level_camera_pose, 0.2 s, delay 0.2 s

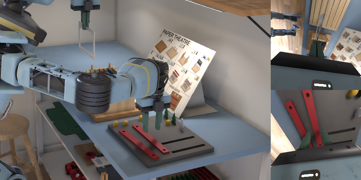R 77 685 1403, -1 100 0, 89 1 46, 38. L -194 442 1838, -1 100 1, 90 0 43, 1. Base. Camera 1535, 1 36 93, 100 -3 0
R519671601499600500589501546038 L452610710499600501590500543001 B500500500

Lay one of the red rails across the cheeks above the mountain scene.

L462609688499600501590500543000
